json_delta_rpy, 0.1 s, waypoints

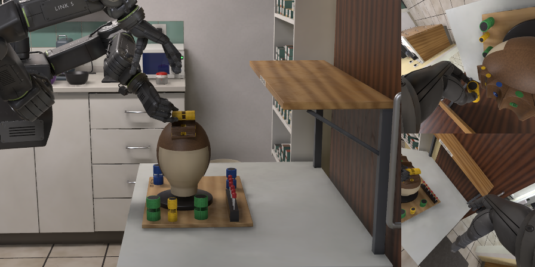R 343 -454 455, 0 0 -100, 100 0 0, 81, tips 13 -10 103, 18 89 104, 3 90 105, -11 90 102, -24 88 86. L 454 -189 292, 92 3 -39, 21 80 56, 12, tips 13 -22 104, 13 -55 105, 5 -38 55, -8 -34 49, -18 -35 44. Camera 17 -1945 661, 27 93 -23, 96 -28 0

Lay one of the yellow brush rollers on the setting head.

{"right": {"position": {"x": -0.9, "y": -0.8, "z": -0.7}, "rotation": {"roll": -0.1, "pitch": 0.0, "yaw": 0.1}}, "left": {"position": {"x": -0.5, "y": 0.6, "z": -2.7}, "rotation": {"roll": 0.0, "pitch": 0.2, "yaw": 0.3}, "grip": 0.00, "thumb": {"thumb_x": 0.2, "thumb_y": -6.3, "thumb_z": -1.2}, "index": {"index_x": 0.3, "index_y": 5.8, "index_z": -1.4}, "middle": {"middle_x": 0.0, "middle_y": 0.0, "middle_z": -0.1}, "ring": {"ring_x": 0.0, "ring_y": -1.0, "ring_z": 0.0}, "little": {"little_x": 0.2, "little_y": 0.0, "little_z": -0.1}}}
